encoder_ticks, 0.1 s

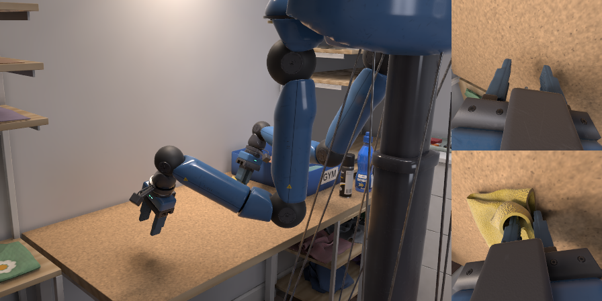R joints 2 20 81 26 -96 3, 573 -134 31, 8 43 -90, 0 -90 -43, 24. L joints 40 -7 124 16 -97 -126, 399 403 86, 42 0 -91, -91 1 -42, 49. Torso joints 636. Base. Camera -602 1085 615, 69 -67 -26, -69 -72 1
2068,2272,2966,2342,961,2083,24,2502,1970,3461,2229,939,617,49,636,0,0,2048

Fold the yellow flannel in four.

2072,2273,2962,2348,961,2076,21,2502,1970,3461,2229,939,617,49,636,0,0,2048
